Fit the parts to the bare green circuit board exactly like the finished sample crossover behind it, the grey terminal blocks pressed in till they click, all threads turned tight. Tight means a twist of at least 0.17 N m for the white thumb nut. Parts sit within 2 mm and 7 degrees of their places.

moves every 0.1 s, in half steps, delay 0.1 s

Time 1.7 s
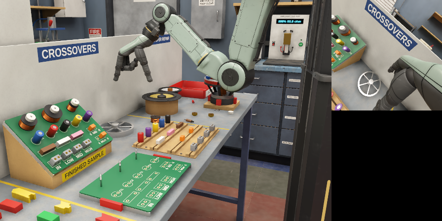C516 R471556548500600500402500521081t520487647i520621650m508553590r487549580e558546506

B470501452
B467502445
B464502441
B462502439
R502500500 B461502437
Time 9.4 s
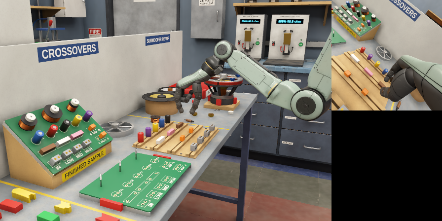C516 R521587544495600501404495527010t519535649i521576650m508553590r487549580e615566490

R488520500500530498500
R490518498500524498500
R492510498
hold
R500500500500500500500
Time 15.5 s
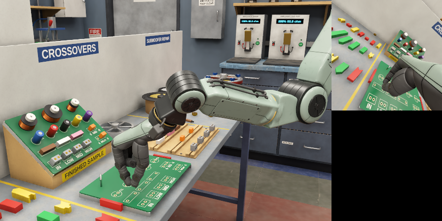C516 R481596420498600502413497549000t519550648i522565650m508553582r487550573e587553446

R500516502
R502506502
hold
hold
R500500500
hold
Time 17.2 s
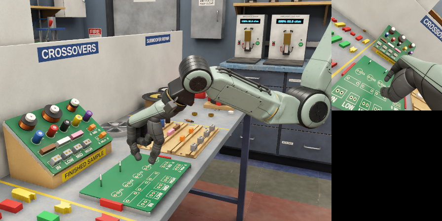C516 R488590445497600501413497549010t519536648i521577650m508553588r487549580e595560456

R530500598
R530500598
R530500600
R530502600
R530502600
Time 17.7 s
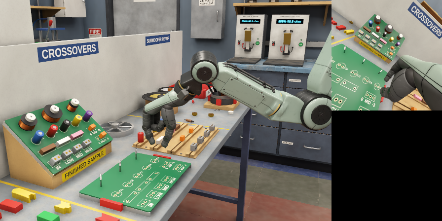C516 R496590473497600501413497549010t519536648i521577650m508553589r487549580e605565467

R530500600
R530500598
R530500598
R530500600
R528498600
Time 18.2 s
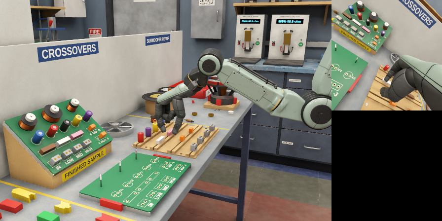C516 R505590500498600501413498549010t519536648i521577650m508553589r487549580e612567475

R528500598
R530500598
R530500600
R530502598
R528508590
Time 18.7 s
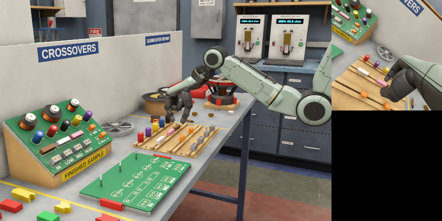C516 R513590528498600501413497549010t519536648i521577650m508553589r487549580e614567482

R524512578
R516512554
R510512532
R504506514
hold
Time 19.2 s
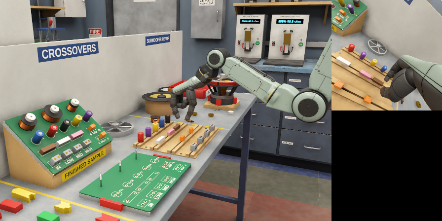C516 R518593544498600501413497549010t519536648i521577650m508553589r487549580e614566487

hold
hold
hold
R488506498
R476512494500502500500
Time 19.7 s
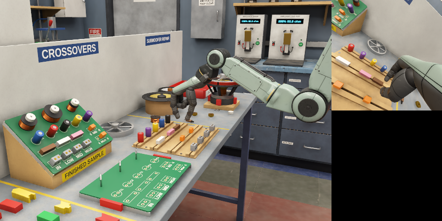C516 R517593544498600501413497549010t519535648i521577650m508553589r487549580e614566487

R472524494
R474534496
R484536496
R496528498
R502516500
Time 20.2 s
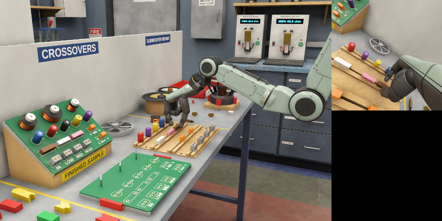C516 R511601543498600501413498550010t519536648i521577650m508553589r487549580e612565487

hold
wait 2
Rt500503500i500497500
Rt500504500i500496500
Rt500504500i500496500
Rt500504500i500496500
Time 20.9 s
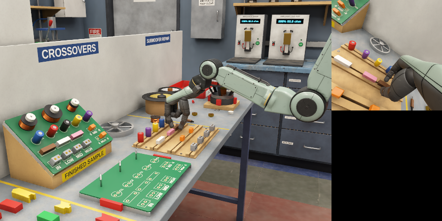C516 R511602543498600501413497550008t519537648i521576650m508553589r487549580e612566487

Rt500504500i500496500
Rt500504500i501496500
Rt500499500i501495500
Rt500503499i500497499r500500499
Rt501509497i501492497m500500497r500500497
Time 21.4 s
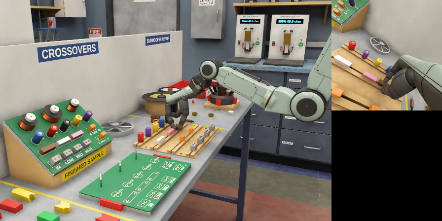C516 R511602543498600501413497550002t519541649i522570651m508553589r487549580e612566487

Rt502516495i502488495m500500496r500500496
R500494500i502487495
R500480500t501515495m500500496r500500497
R498464494m500500496r500500497
R496450484m500500496r500500497
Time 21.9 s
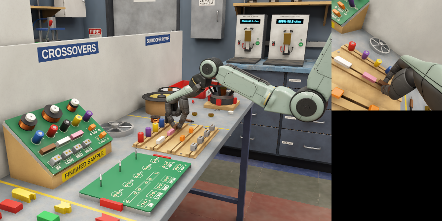C516 R511600543498600501413497550000t520542648i522569650m508553585r487549576e612566487

R490454462t502514496m500500496r500501497
R482476432i502486495m500500496r500501497
R476494408
R474500398m500500497r500501497
R472500396
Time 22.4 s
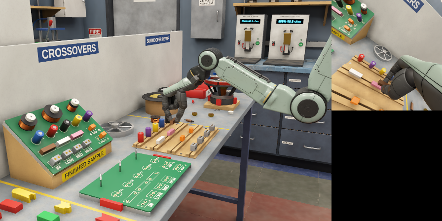C516 R508592529497600502413497550000t519542648i522569650m508553579r487550571e611566483

R472500396m500501497r500501498
R474500396r500501498
R474500396
R472500396
R472500396
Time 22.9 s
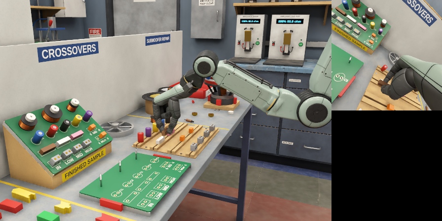C516 R500592500498600502413497550000t519542648i522569650m508554575r487551567e609566475

R474500396
R474500396
R472500396
R472500396
R474500396
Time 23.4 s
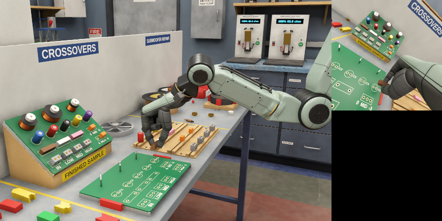C516 R494592474498600502413497550000t519542648i522569650m508554575r487551567e603564467

R474498396
R474500396
R474500396
R474500396
R474498398500498500500
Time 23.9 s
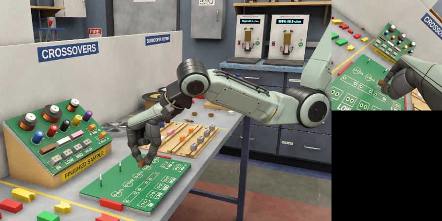C516 R486592442498600502413497550000t519543648i522569650m508554575r487551567e594559456

R476508410
R482522432
R490532458
R496532482
R500524498
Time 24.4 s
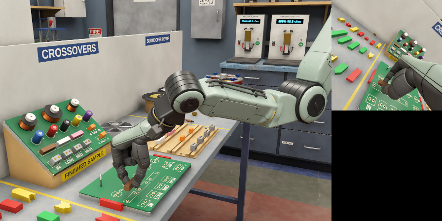C516 R480596420498600502413497549000t519543648i522569650m508554575r487551567e586552445

hold
hold
hold
hold
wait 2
R502500500500502502500
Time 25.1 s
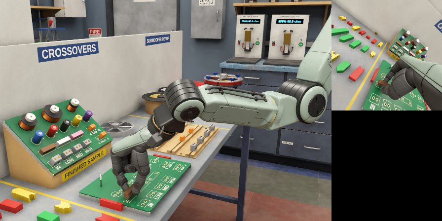C516 R480599420498600502413497549000t519543648i522569650m508554575r487551567e587553445

R502502498500504504500
R502506498
R502510500
R500512500
R500508500
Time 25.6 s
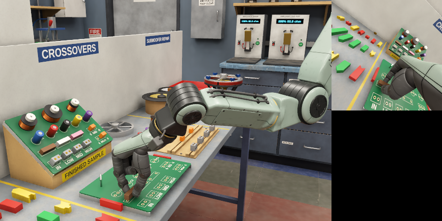C516 R480601420496600502414496551000t519543648i522569650m508554575r487551567e588553445

Rt503514496i502487496
R500502500
hold
hold
Rt501507498i501493498
R500500500t499500500i500500499
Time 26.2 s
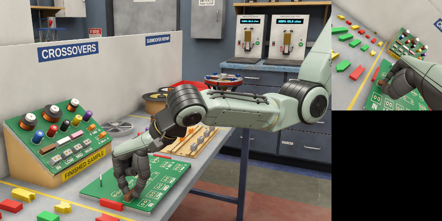C516 R480601420496600502414496551000t520543648i521569650m508554575r487551567e587553445

Rt500499500i500501500
Rt500499500
Rt500499500i500501500
Rt500498500
Rt500496500i499503500
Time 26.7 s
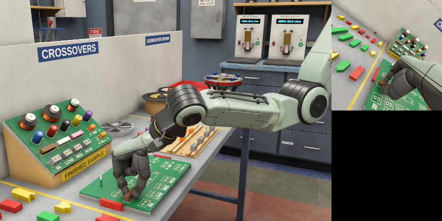C516 R480601420496600502414496551003t519541648i521572650m508554575r487551567e587553445

hold
Rt501496500i500501500
hold
hold
R500498500
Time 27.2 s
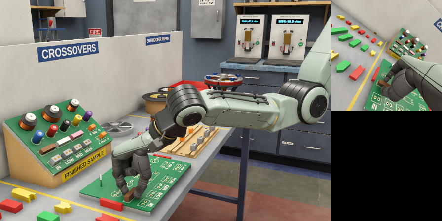C516 R480601420496600502414496551008t520537648i521574650m508554575r487551567e587553445

hold
R500498500t500501500i500501500m500500502r500499503
R500492500m500496505r500499506
R500482500m500500507r500499507
R502470506t499498501i499502500m500498506r500499507
R504454514m500501508r500499506
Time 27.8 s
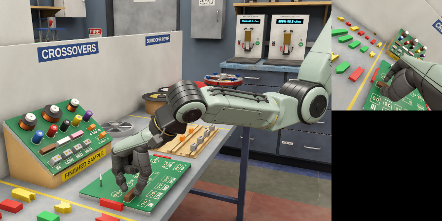C516 R480598420496600502414496551007t520538648i521575650m508552581r487550574e587553445

R508456536r500499505
R514476566500500498500m499501505r500499503
R520494590
R522498602m500500502
R524498606500498500500m500500501
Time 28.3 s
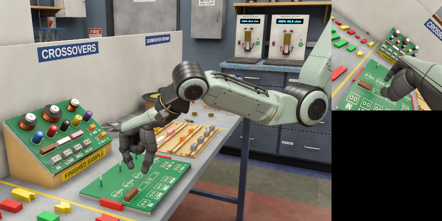C516 R484591436497600501414496551010t519535649i521577650m508553589r487548580e591557452

R524500606
R524500606
R524498606500500498500
R524498606
R522500604
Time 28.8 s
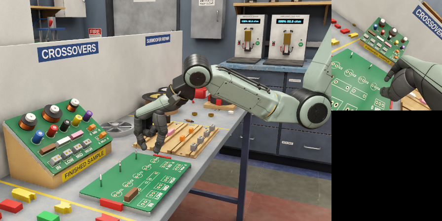C516 R490591465497600501413497550010t519535649i521577650m508552589r487548580e600563464

R524500604
R524498606
R522502600
R520508592
R516510574
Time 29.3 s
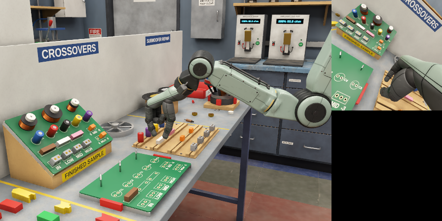C516 R497591494497600501413497550010t519535649i521577650m508552589r487548580e606565473

R510510548
R506510524
hold
R500500502
hold
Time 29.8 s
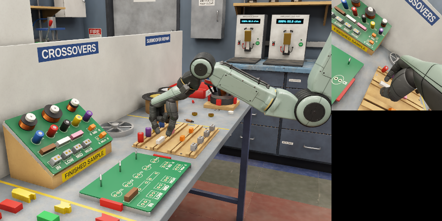C516 R499593503497600501413497550010t519535649i521577650m508552589r487548580e608566476

hold
R500500500500498500500
hold
hold
R496504510
R490510522
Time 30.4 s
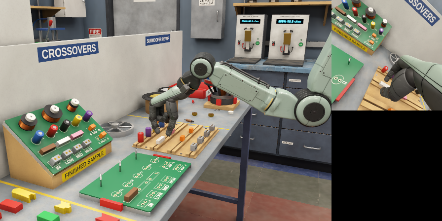C516 R499593503497600501413497549010t519535649i521577650m508552589r487548580e608566477

R488522530
R488534528
R492536516500498500500
R498528506
R502516502
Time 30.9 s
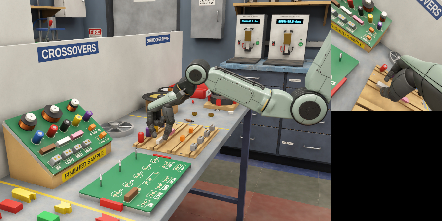C516 R496600509498600501412498548010t519535649i521577650m508552589r487548580e607565479

hold
R500500500
hold
Rt500503500i500497500
Rt501507500i501494500
Rt500507500
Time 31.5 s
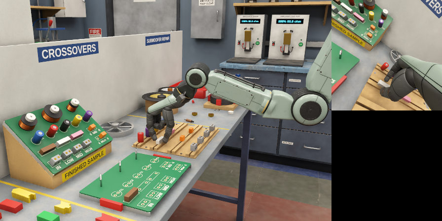C516 R496602509498600501412497548009t519536649i521576650m508552589r487548580e607565478

Rt500506500i501494500
Rt500501500i501494500
Rt500503499i500498500
Rt501509497i501494497m500500499r500500499
Rt501515495i501489495m500500496r500500496
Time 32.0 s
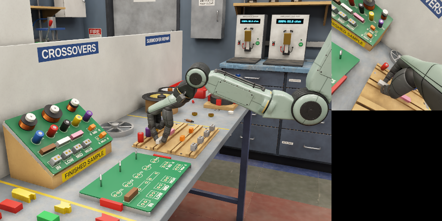C516 R496602509498600501412497548002t519540650i522569651m508552589r487548580e607565478

R500498500t501518494i502485494
R500486500m500500496r500500496
R500472498t502516495m500500496r500500497
R498458490m500500496r500500497
R496450476m500500496r500500497
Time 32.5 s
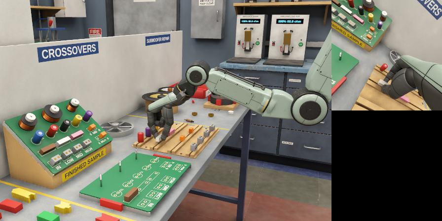C516 R496599509497600501412497548000t519543649i522569650m508553584r487548575e607565478

R492462448m500500496r500501497
R490484418
R488498402m500500497r500501497
R486500396500502498500m500501497r500501497
R486500394
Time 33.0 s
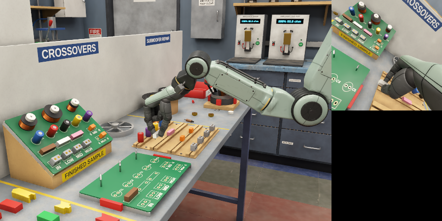C516 R494591493497600501412497548000t519543649i522569650m508553579r487549570e604565474

R486500396
R486500396m500500499r500502499
R486498394
R486500394
R486500396
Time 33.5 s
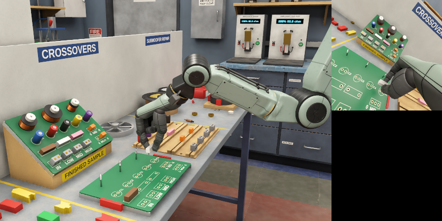C516 R490591463498600502413498549000t519543649i522569650m508554576r487552567e600563464

R486500396
R486502400
R490516420
R494528444
R496532472
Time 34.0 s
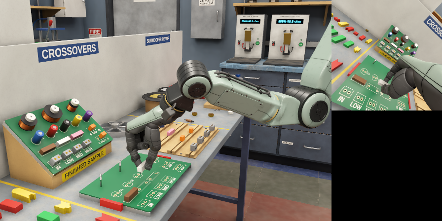C516 R486593436498600502413498549000t519543649i522569650m508554576r487552567e594559454

R498528492
R502518502
hold
hold
hold
